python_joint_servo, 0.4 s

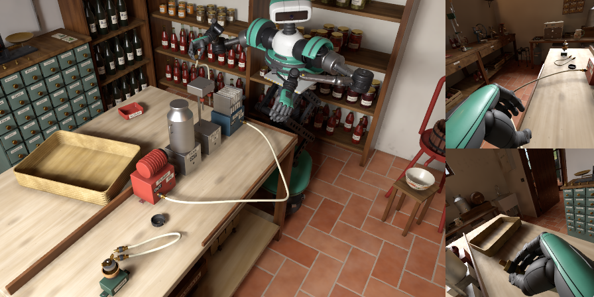R joints 36 59 -3 134 44 -79 103, 518 -239 343, 59 59 -55, 72 -70 3, 13, tips 16 31 125, 21 60 127, 3 57 126, -12 55 122, -28 52 109. L joints 78 83 -68 134 38 -78 116, 508 302 219, 49 -23 -84, -60 -78 -14, 32, tips 15 -23 125, 21 -70 125, 4 -70 125, -12 -70 122, -27 -73 109. Torso joints 248. Base. Camera 1703 1241 1192, -54 -58 -61, -73 68 0
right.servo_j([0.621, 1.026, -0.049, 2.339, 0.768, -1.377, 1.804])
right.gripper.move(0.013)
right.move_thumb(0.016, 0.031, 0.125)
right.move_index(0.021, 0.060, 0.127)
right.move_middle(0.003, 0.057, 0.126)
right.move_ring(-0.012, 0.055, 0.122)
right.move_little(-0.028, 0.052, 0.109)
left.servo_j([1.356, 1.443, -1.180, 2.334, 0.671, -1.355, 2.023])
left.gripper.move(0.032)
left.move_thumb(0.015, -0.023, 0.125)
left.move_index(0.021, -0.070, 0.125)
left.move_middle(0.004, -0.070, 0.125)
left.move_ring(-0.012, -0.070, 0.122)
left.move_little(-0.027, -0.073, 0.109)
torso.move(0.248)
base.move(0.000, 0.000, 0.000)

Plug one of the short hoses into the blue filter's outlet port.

right.servo_j([0.641, 1.020, -0.049, 2.355, 0.758, -1.420, 1.852])
right.gripper.move(0.000)
right.move_thumb(0.017, 0.060, 0.114)
right.move_index(0.020, 0.040, 0.119)
right.move_middle(0.004, 0.049, 0.122)
right.move_ring(-0.012, 0.052, 0.121)
left.move_middle(0.004, -0.071, 0.125)
